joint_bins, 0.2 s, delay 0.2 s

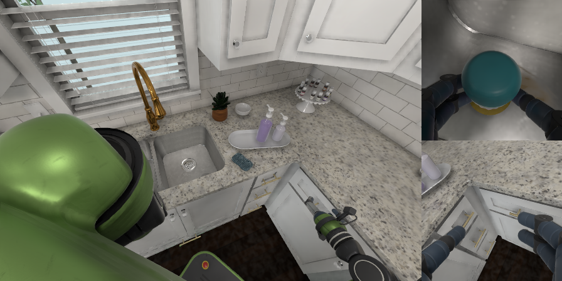R joints 6 -16 138 52 -74 76, 504 -159 1065, 80 8 -60, -1 -99 -15, 63, tips 0 -41 146, 12 39 147, -12 39 147. L joints 69 15 70 -35 -48 -64, 300 810 818, 48 52 -71, -84 51 -19, 37, tips 0 26 144, 12 -29 146, -12 -27 146. Torso joints 670. Base. Head 36 49. Camera 95 45 1673, 53 39 -75, 59 -81 0

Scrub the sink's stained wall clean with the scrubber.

128 128 128 128 128 128 125 128 128 128 128 128 128 128 128 128 138 133 115 98 144 138 46 128 128 128 128 128 128 128 128 128 128 128 128 128 128 128
